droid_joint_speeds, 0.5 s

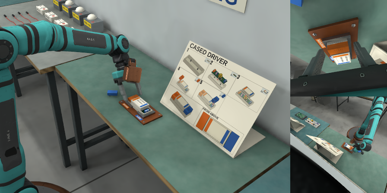R joints 9 3 112 -30 76 116, 603 -192 44, -20 -46 -86, 92 -40 0, 66. Camera -336 -790 823, 71 40 -58, 50 -86 1

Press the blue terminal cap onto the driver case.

[0.01, -0.03, -0.14, 0.57, 0.11, 0.39, 0.40]
